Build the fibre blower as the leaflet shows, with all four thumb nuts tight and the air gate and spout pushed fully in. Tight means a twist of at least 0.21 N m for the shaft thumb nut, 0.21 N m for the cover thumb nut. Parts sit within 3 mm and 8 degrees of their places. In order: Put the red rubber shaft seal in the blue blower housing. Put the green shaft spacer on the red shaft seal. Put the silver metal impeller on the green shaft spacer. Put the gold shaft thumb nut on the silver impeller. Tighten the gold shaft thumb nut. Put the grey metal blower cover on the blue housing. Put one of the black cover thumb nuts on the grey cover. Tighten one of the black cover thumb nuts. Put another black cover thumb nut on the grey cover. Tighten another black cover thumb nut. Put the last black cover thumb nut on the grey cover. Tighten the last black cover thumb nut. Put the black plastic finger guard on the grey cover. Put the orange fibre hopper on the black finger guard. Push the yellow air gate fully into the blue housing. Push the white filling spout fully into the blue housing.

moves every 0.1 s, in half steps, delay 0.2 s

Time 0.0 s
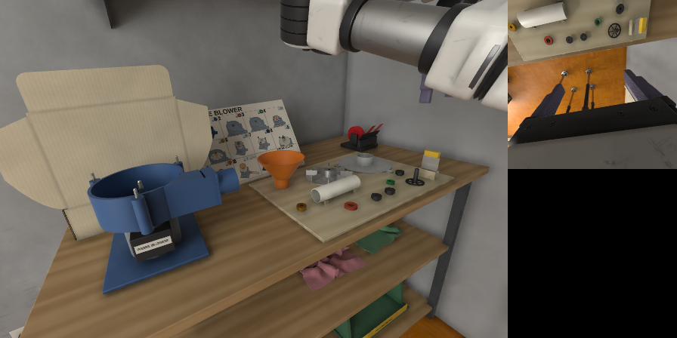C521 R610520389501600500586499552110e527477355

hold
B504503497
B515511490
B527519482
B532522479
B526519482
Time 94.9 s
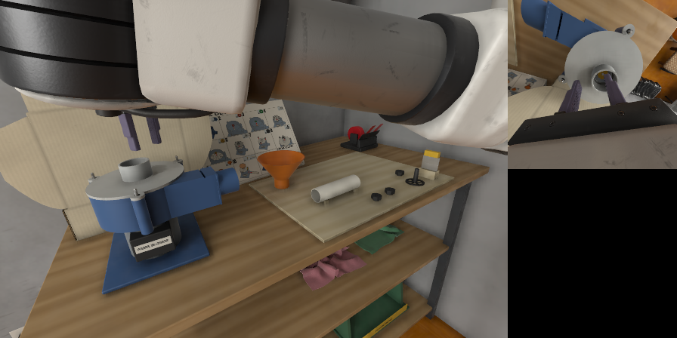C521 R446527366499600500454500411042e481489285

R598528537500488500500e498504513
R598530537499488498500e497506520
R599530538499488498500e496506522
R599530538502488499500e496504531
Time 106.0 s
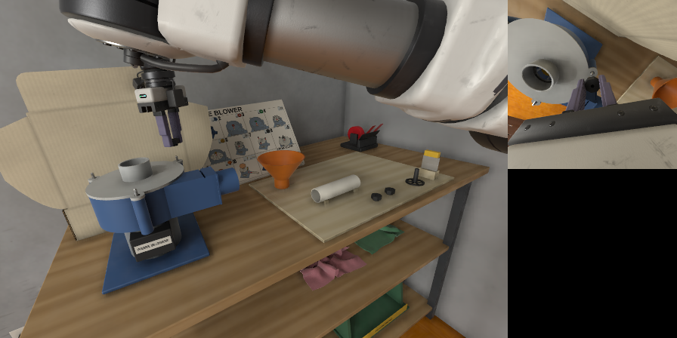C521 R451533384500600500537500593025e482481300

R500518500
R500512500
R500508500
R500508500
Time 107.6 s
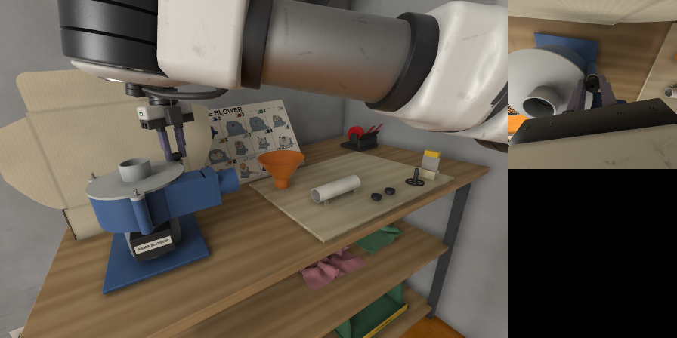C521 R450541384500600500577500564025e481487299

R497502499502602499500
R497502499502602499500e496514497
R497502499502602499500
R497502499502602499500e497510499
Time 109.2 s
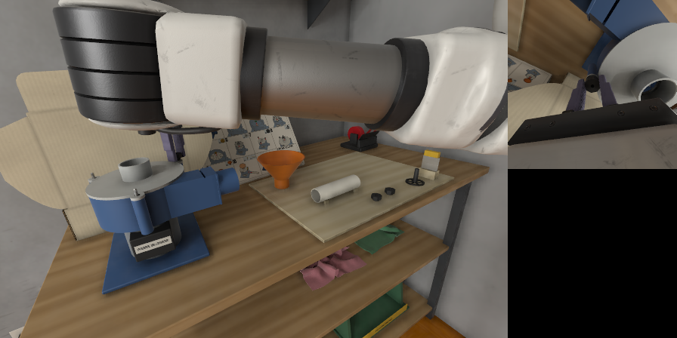C521 R451541384500600500469500405025e479495299

hold
hold
R500500500500492500500
R500498500500456500500
R500498500500418500500e502490499
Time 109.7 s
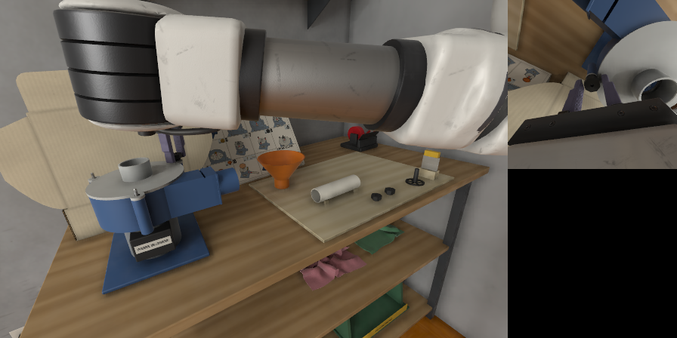C521 R450542384500600500470500405034e479495299

R500500500500400500500
R500500500498396501500e503486501
R500500500498394501500
R500500500500394500500
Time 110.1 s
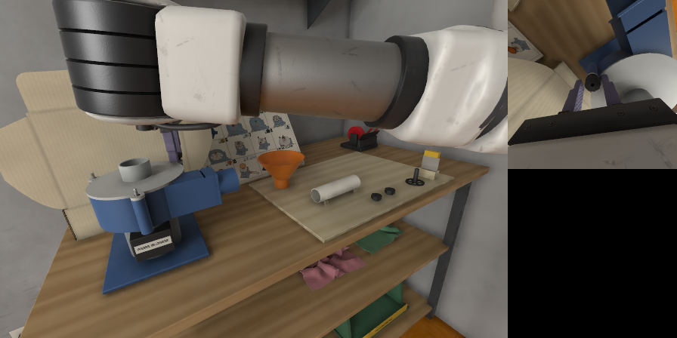C521 R450541384500600500520500402034e479494299

R500500500500396500500e502490499
R500500500500396500500
R502498499498396501500e504484498
R502500499498396501500
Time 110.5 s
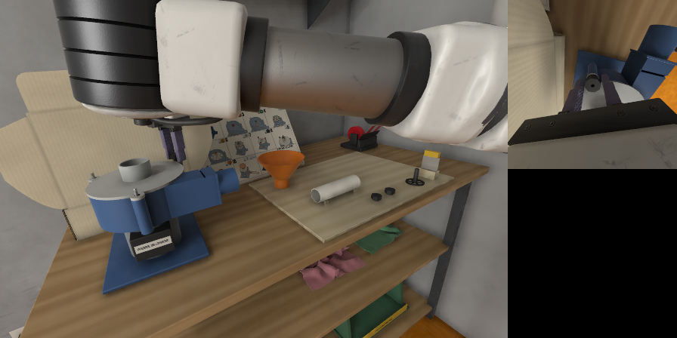C521 R450541384500600500589500454034e480491299

R500500500500396500500e503486501
R500502500500394500500
R500500500498394501500e504484500
R500498500500396500500
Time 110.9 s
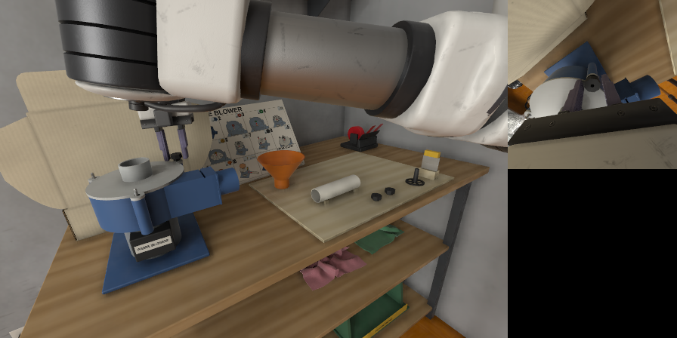C521 R451541384500600500598500520034e480489299

R500498500500396500500e504484500
R500502500500396500500
R500500500498396501500e505482502
R500500500498396501500
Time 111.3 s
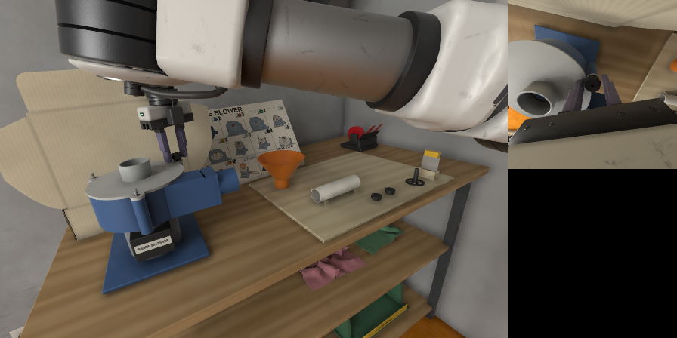C521 R451541384500600500555500584034e481486299

R500498500500394500500e505482502
R500500500500394500500
R500500500500396500500e507478501
R502500499498396501500e502494499
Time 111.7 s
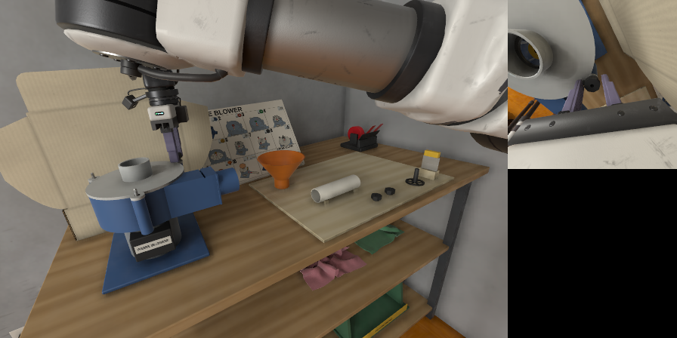C521 R451541384500600500480500598034e482482299

R502498499498396501500
R500502500500402500500
R497500499501438502500
hold
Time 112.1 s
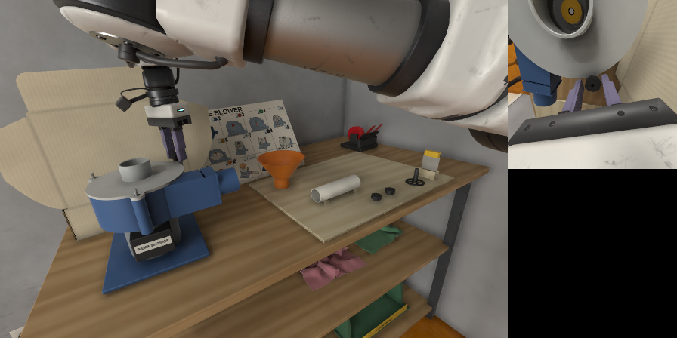C521 R451541384500600500416501555034e483481299

R500500500500498500500
R501500502500500500466
hold
hold
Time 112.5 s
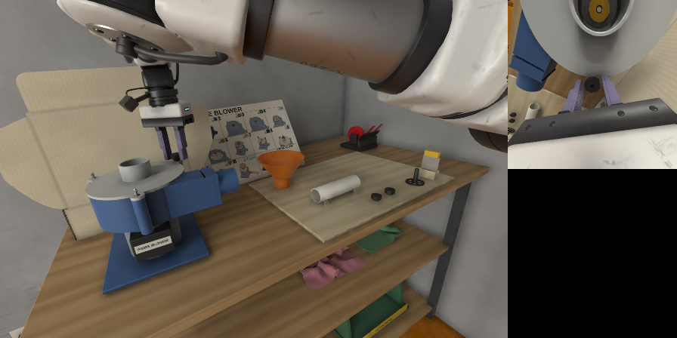C521 R450541384500600500405500530034e483480299

hold
hold
hold
R500500500500508500500
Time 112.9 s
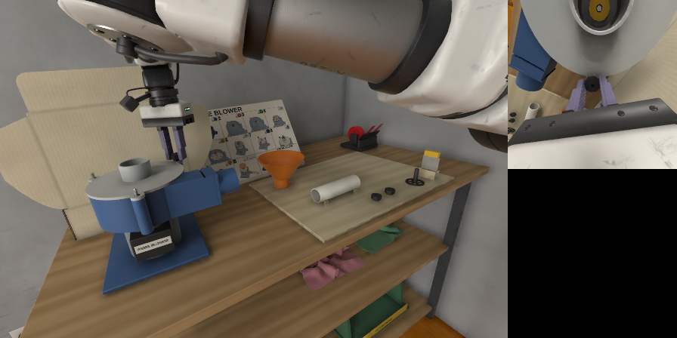C521 R451541384500600500405500530025e483480299

R500500500500544500500
R500500500500582500500
R500500500499602498500e496516497
R500500500499604498500
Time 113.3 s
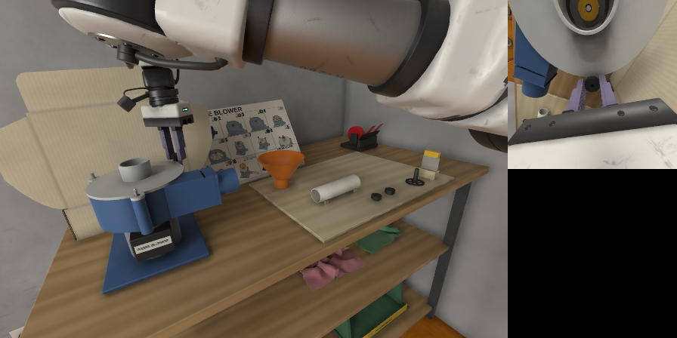C521 R451541384500600500414500550025e483481299

R502500499499604498500
R502500499501604497500e496514500
R502500499501606497500
R502500499499606498500
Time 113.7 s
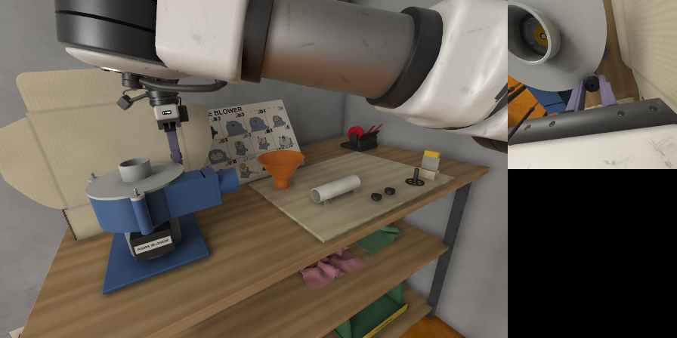C521 R451541384499600500474500597025e481485299

R502500499499604498500e497514499
R502500499499604498500
R502500499499606498500e498510501
R501500497499606498500
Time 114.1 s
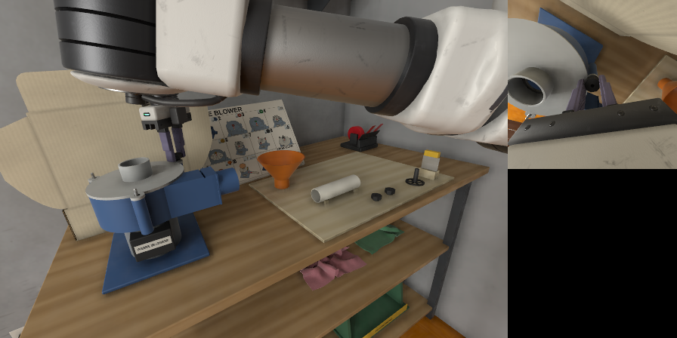C521 R451541384499600500558500581025e480489298

R501500497499604498500e497514499
R501500497499604498500e498510501
R501500497499604498500
R501500497499604498500e498510501
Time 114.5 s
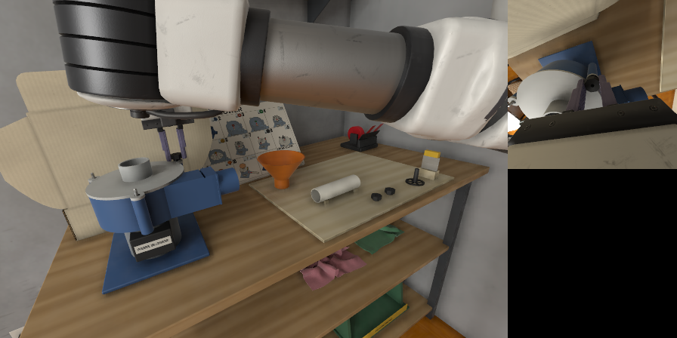C521 R451541384499600500597500526025e480491298

R499500498499606498500
R499500498499606498500e499506503
R499500498499604498500
R499500498499604498500e499506503
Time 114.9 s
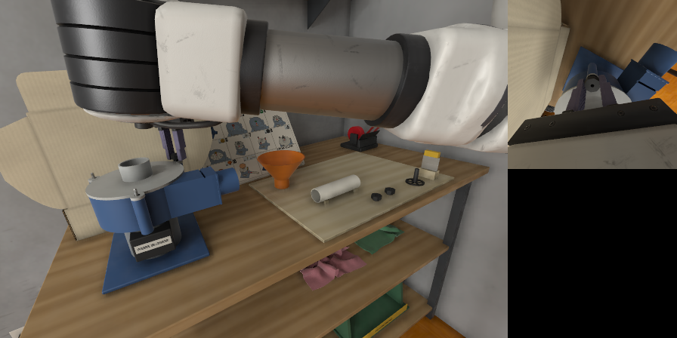C521 R451541384499600500586501450025e479493298

R499500498499604498500
R499500498499604498500e499506503
R499500498499604498500
R499500498499598498500
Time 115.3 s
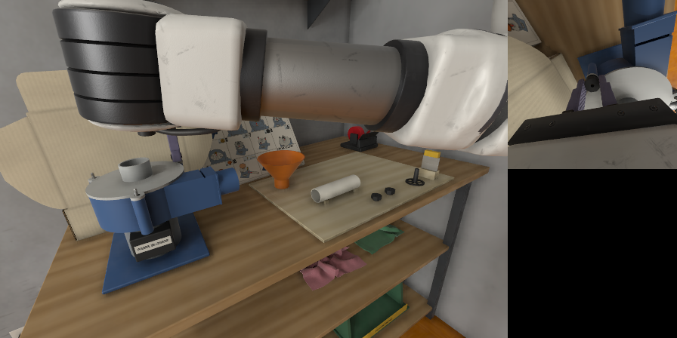C521 R451541384500600500526500403025e479495299

R499500498499562498500e499502503
hold
hold
hold
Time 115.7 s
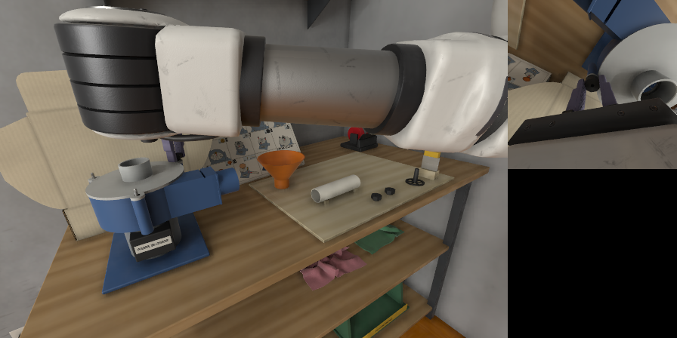C521 R451541384500600500470500405025e479497299

R499500498500500500510
R499500498500500500509
hold
hold
hold
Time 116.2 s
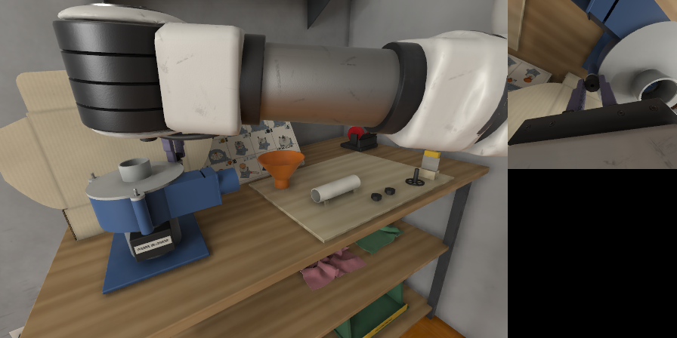C521 R451541384500600500469500405027e479496299

hold
R501500502500476500500
R501500502500434500500
R500500500498406501500e501494502
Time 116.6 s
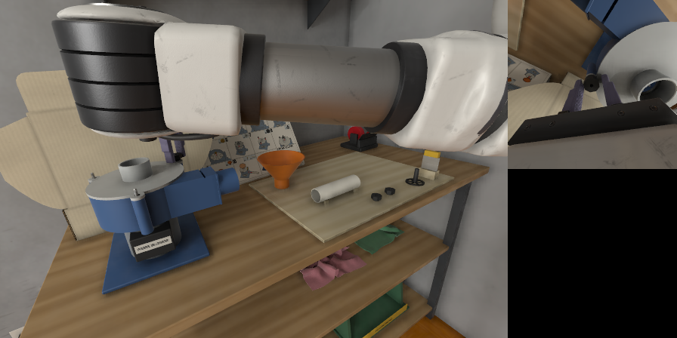C521 R451541384500600500472500404034e479496298

R500500500498396501500e503486501
R500500500500396500500
R500500500500396500500e502492499
R500500500500396500500
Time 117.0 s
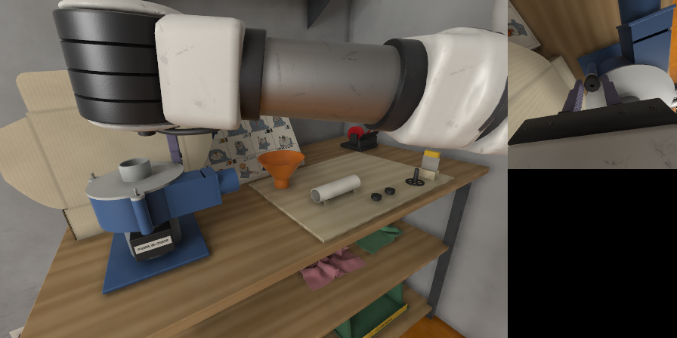C521 R451542384500600500539500408034e479495299

R500498500500394500500e502488499
R500500500500394500500
R500500500498396501500e503486501
R500500500498396501500
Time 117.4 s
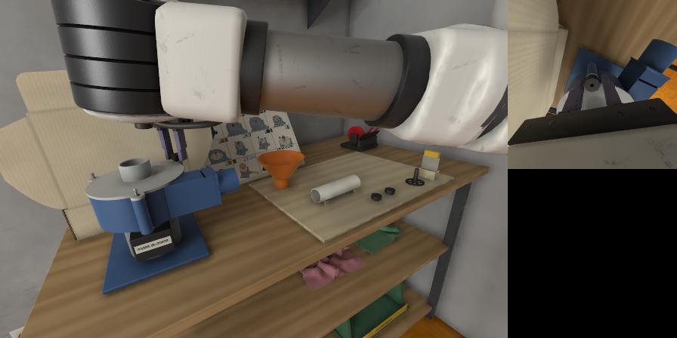C521 R451541384500600500593500463034e479493299

R500498500500396500500e502490499
R500502500500396500500
R500500500500396500500e504484498
R500500500500394500500
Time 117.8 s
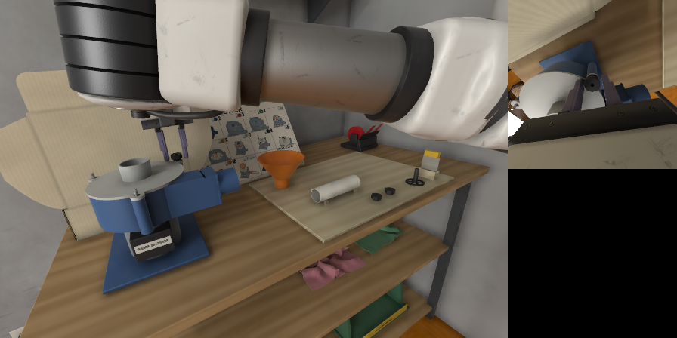C521 R451541384500600500592500539034e480491299

R500498500500394500500
R500500500498396501500e503490501
R500500500498396501500e504484500
R500500500500396500500e504482500
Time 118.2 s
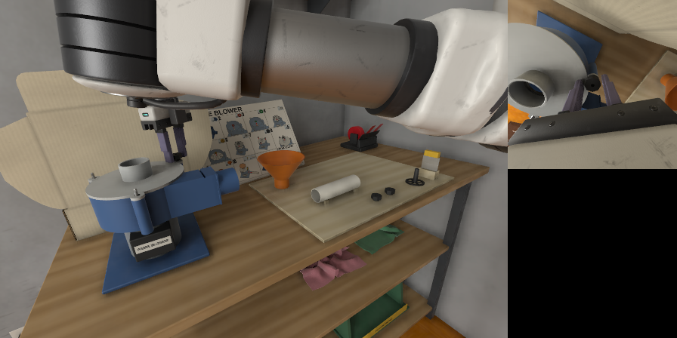C521 R451541384500600500537500593034e480489298

R500500500500396500500
R500500500500396500500e504484500
R500500500500394500500
R500500500498394501500e506480503
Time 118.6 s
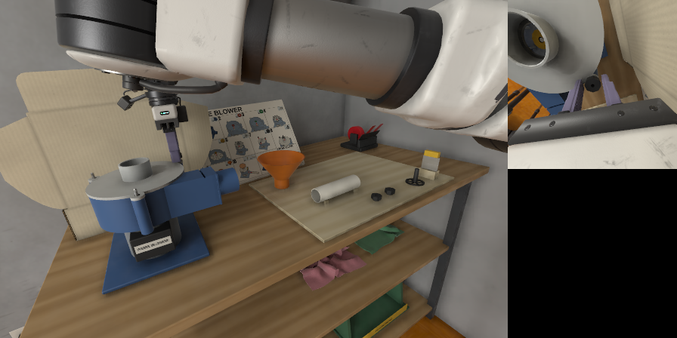C521 R451541384500600500461500592034e481486299

R500500500498396501500
R500500500501420502500
R500500500500460500500
hold
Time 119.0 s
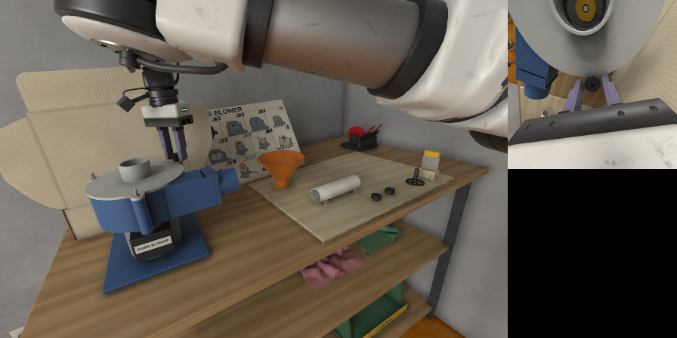C521 R451541384500600500408500539034e482482299

R500500500500500500500
R500500500500500500466
hold
hold
hold
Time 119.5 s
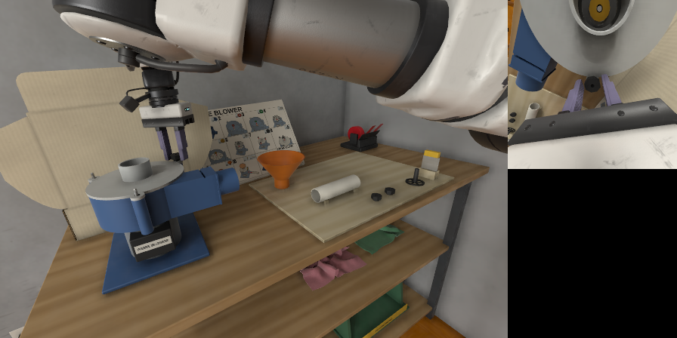C521 R451541384500600500405500530034e482481299

hold
hold
R500500500500524500500e501498497
R500500500502566499500
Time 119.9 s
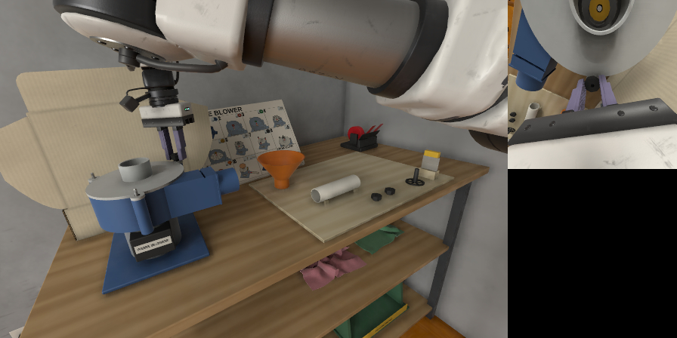C521 R451541384500600500405500530025e482481299

R500500500502596499500e495514496
R500500500502604499500
R500500500502604499500
R502500499502604499500e495518498
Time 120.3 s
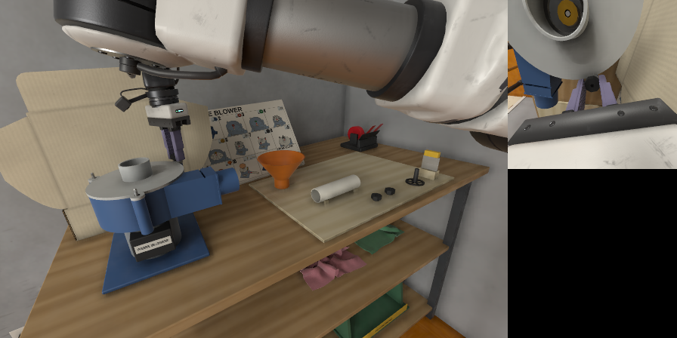C521 R451541384500600500432500573025e482483299

R502500499501604497500
R502500499501604497500e497512499
R502500499501606497500
R502500499499606498500e497512499
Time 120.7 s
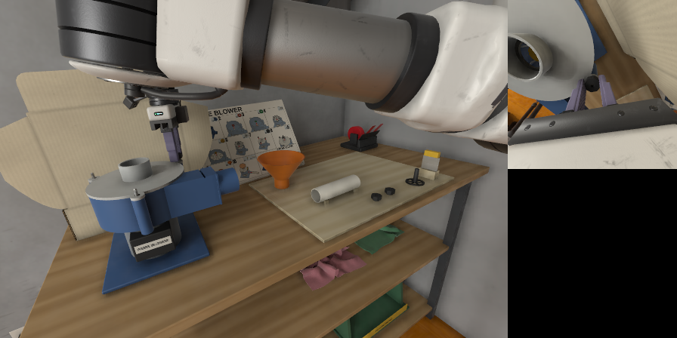C521 R451541384500600500503500600025e481487299

R502500499501604497500
R502500499501604497500e497512499
R502500499499604498500
R502500499499606498500e498512501
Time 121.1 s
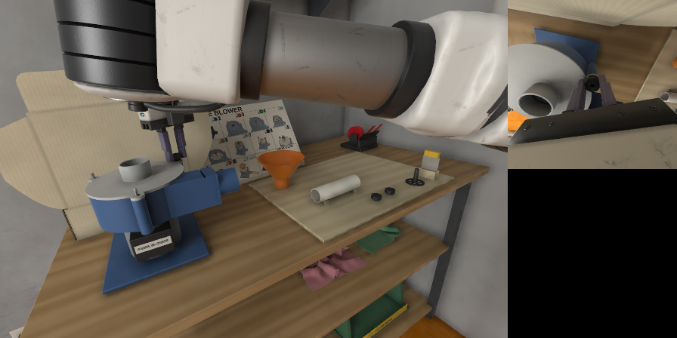C521 R451541384500600500579500561025e480490299

R501500497501606497500
R499500498501604497500e498510501
R499500498499604498500
R500500500499604498500e499508503
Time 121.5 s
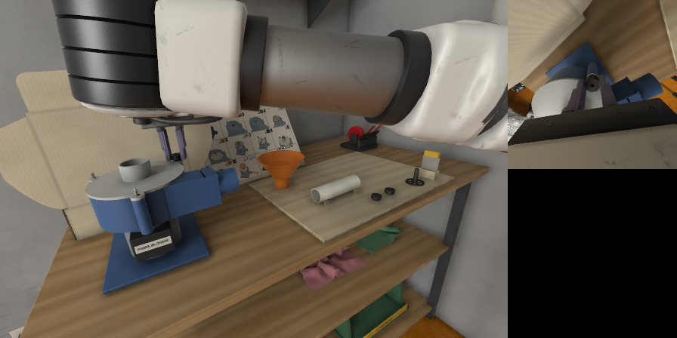C521 R451541384500600500600500497025e480492299

R500500500501604497500
R499500498501606497500e498508501
R499500498499606498500
R499500498499604498500e500506500
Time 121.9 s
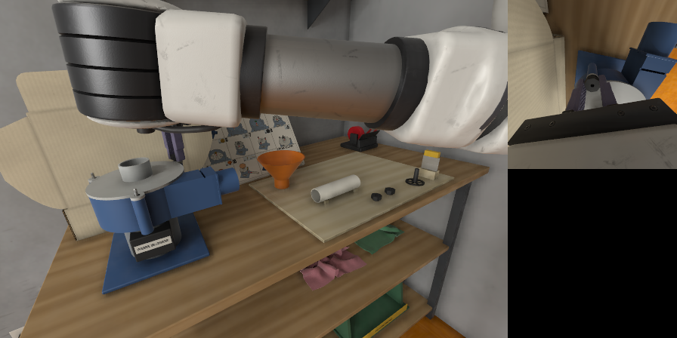C521 R451542384500600500569500427025e479495299

R500500500499604498500
R500500500499604498500e500506500
R499500498499582498500
R499500498499540498500
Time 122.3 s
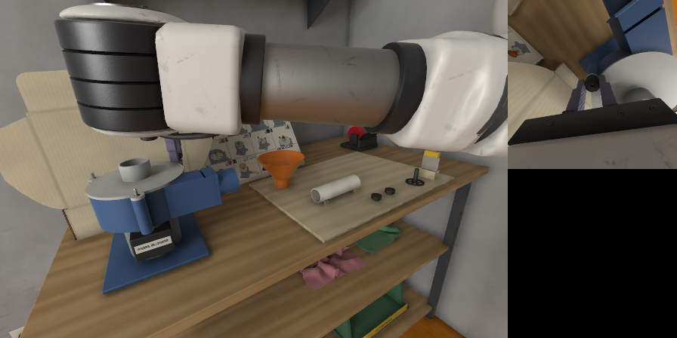C521 R451542384500600500497500400025e479496299

hold
hold
R500500500500500500510
R500500500500500500509
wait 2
